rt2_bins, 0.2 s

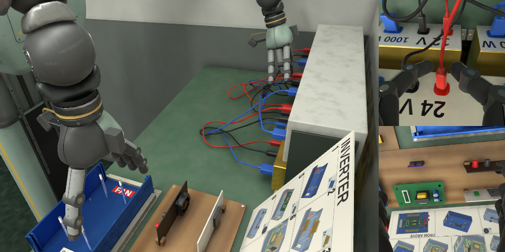R 474 -281 215, 0 0 -100, 0 100 0, 126, tips 0 -75 145, 23 74 147, 0 74 147, -23 74 147. L 649 381 152, 34 -9 -94, 8 99 -6, 19, tips 0 19 145, 23 -101 131, 0 -18 147, -23 -100 131. Base. Camera 759 -521 567, -38 73 -57, 91 42 -7

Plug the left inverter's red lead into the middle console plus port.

0 128 128 128 128 128 128 0 128 128 128 128 128 128 128 128 128 128 128 128 128 128 128 128 128 128 217 128 128 128 128 128 128 128 128 128 128 127 128 128 128 128
